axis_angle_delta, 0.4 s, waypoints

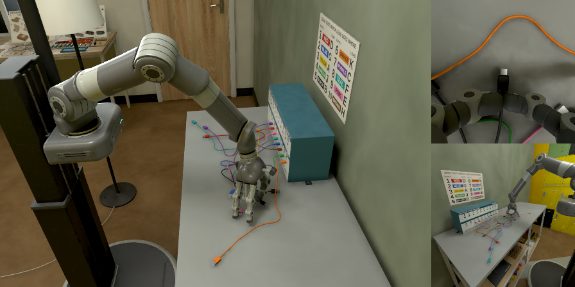R 654 -105 23, 18 -19 -97, -68 -73 2, 0, tips 0 -12 158, 30 97 176, 0 8 161, -30 100 174. Base. Camera 510 -1015 893, 0 83 -55, 100 -4 -5

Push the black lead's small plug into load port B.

position: -2.9 2.0 4.7; rotation: -0.68 -0.66 0.33 8.9; thumb: 0.0 0.8 -0.5; index: 0.0 -0.1 0.0; middle: 0.0 -1.4 -0.9; ring: 0.0 -0.4 0.1
base: 0.0 0.0 0.0
